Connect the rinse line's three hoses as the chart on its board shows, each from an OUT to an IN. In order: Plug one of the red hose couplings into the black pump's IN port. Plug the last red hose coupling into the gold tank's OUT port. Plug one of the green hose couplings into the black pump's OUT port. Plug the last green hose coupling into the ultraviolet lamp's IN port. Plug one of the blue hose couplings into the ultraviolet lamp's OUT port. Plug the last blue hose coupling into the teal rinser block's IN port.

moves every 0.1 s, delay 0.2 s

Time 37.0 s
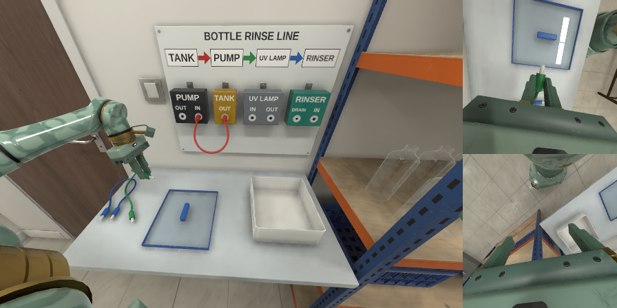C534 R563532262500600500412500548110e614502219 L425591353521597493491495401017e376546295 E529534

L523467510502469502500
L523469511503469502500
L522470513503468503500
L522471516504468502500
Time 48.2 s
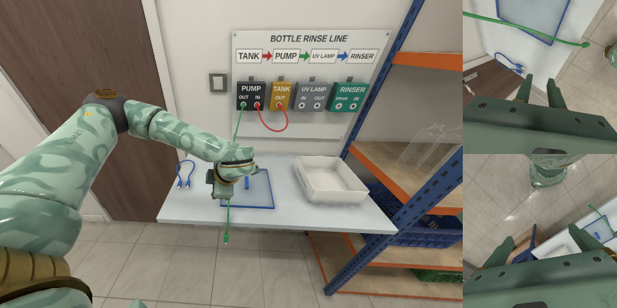C534 R563532262500600500412500548110e614502219 L485601342468585542496543410030e433530333 E529534

L519533477495524515500
L518533478495523515500
L516533479495523515500
L514534481495523516500
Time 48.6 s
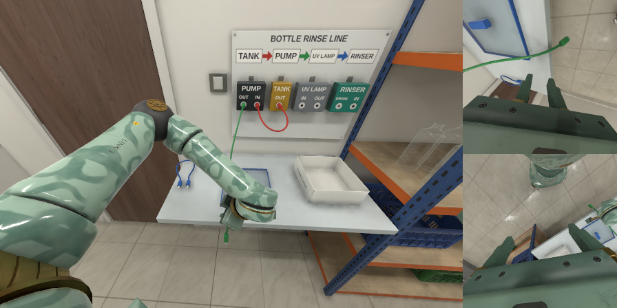C534 R563532262500600500412500548110e614502219 L493614333465581548459533415030e454535334 E529534

L511536482494523517500
L505535486494522517500
L499534491493521518500
L495529497494518516500
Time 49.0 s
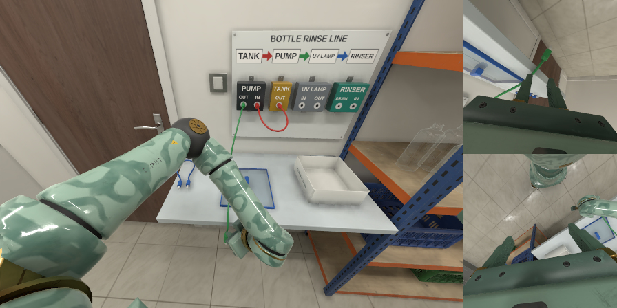C534 R563532262500600500412500548110e614502219 L499631324463575555423508436030e474543330 E529534

L493520501495513511500
L495511501497507506500
L497504500499502503500
hold
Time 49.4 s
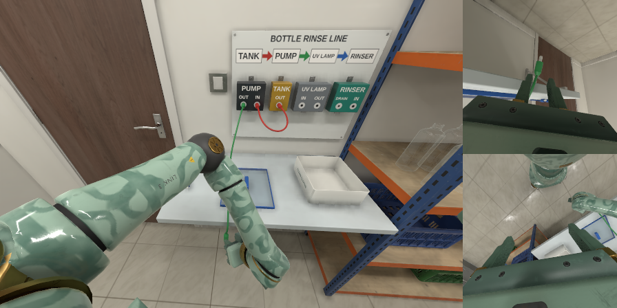C534 R563532262500600500412500548110e614502219 L498642323461571558411487456030e483551325 E529534

hold
hold
hold
L500500500
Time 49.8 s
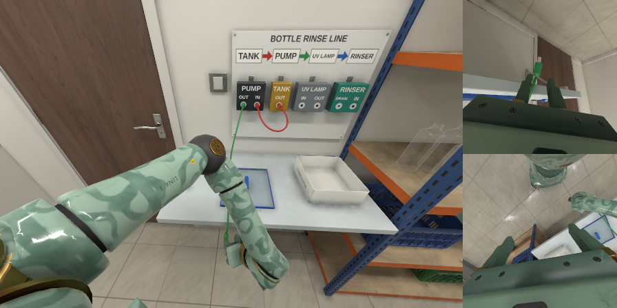C534 R563532262500600500412500548110e614502219 L497643323460571558411484457030e483551325 E529534

hold
hold
hold
L499505505
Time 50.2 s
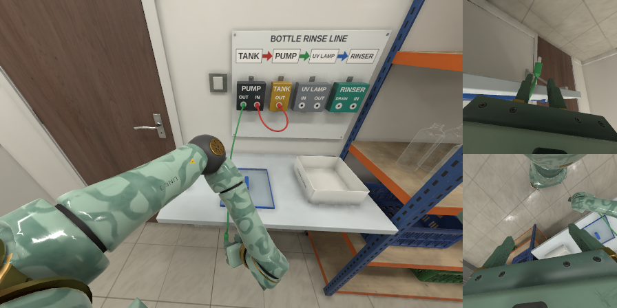C534 R563532262500600500412500548110e614502219 L497643323460571558411484457030e483552325 E529534

L497512510500498499500
L495516513501498499500e490514503
L494518514501498499500
L493516513
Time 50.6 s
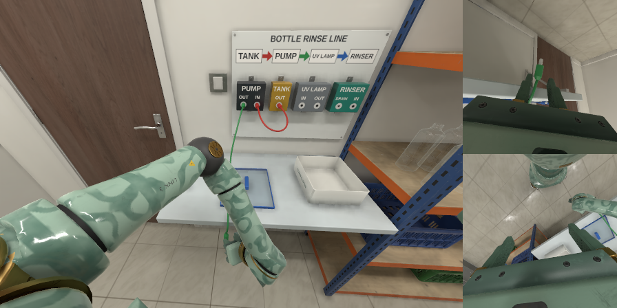C534 R563532262500600501412500548110e614502219 L496646326459571557412485456030e482553325 E529534

L493513511
L496508506
L498503502
hold
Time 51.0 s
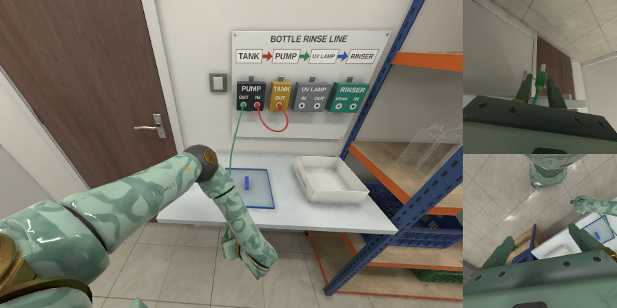C534 R563533262500600501412500548110e614502219 L494653331459571557412486454030e478559326 E529534

hold
L500499500500500500470
L500500500
L500500500
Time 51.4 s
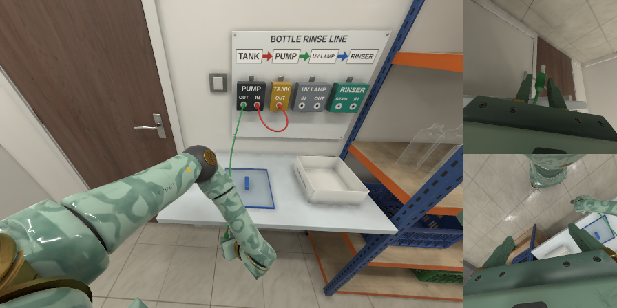C534 R563533262500600500412500548110e614502219 L493654332459571557412486455030e478560326 E529534

hold
hold
hold
L500494500
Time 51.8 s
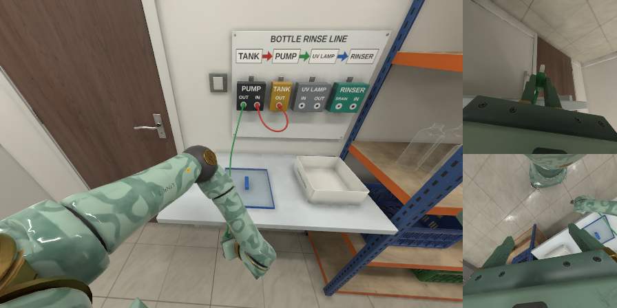C534 R563533262500600500412500548110e614502219 L493654332459571557412486455017e478560326 E529534

L500488499
L499481493501498497500
L500475487501496493500
L503471484502492488500
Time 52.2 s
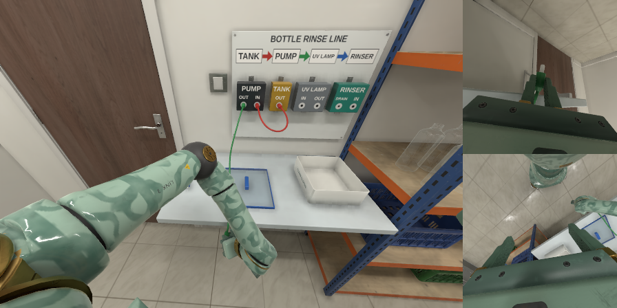C534 R563533262500600500412500548110e614502219 L493651332459571557412486455017e477557327 E529534

L505469484502489483500
L509465492501486479500
L512462503500485478500
L513461511498484477500e457482511
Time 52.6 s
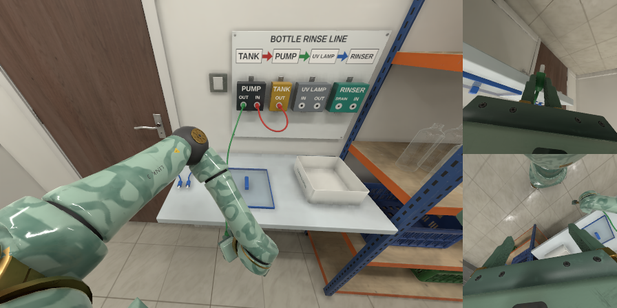C534 R563533262500600500412500548110e614502219 L495637325468578555418506443017e473549330 E529534

L515461516497483477500e454486509
L515461519497482478500e458489505
L516460520498481478500
L516461520498481479500
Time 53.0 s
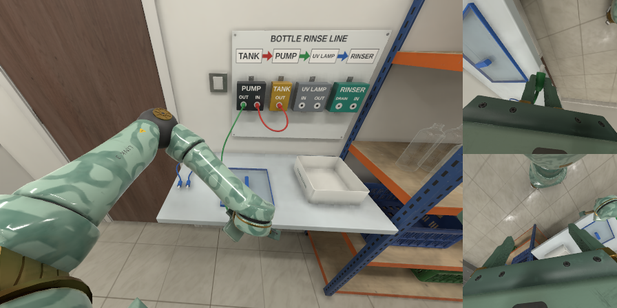C534 R563532262500600500412500548110e614502219 L500622329482586547437527427017e456540334 E529534

L515460521499481480500
L515457523499480480500
L514454522500479480500
L512450520500478479500
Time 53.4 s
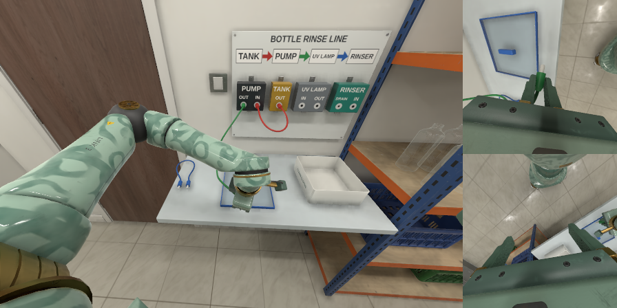C534 R563533262500600500412500548110e614502219 L508602339500591541477540411017e441536335 E529534

L509449516499478479500
L503453509497480481500
L499460502496483484500
L498474498497489489500
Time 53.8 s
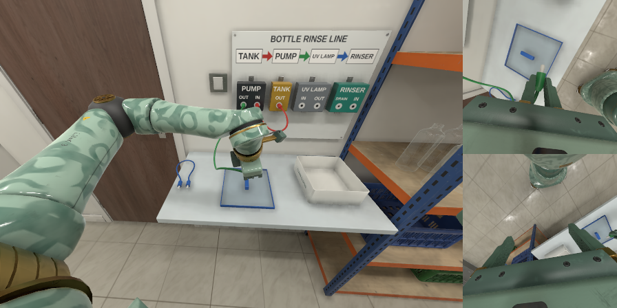C534 R563533262500600500412500548110e614502219 L512581347515589542520539410017e434533334 E529534

L498487497498494494500
L499495499
L500498500500499499500
L500499499
